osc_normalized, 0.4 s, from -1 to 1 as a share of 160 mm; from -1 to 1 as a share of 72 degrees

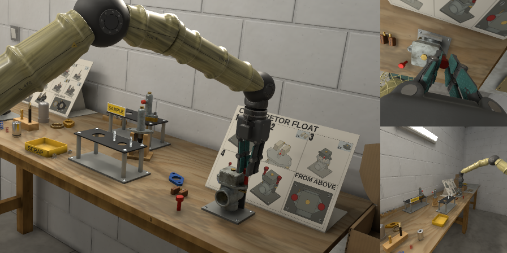R 944 -248 158, 1 0 -100, 29 -96 0, 18. Base. Camera 116 -1130 595, 55 79 -27, 83 -55 9

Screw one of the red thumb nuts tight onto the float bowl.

[0.001, 0.005, 0.001, 0.005, 0.000, -0.122, 0.84, 0.000, 0.000, -0.001]
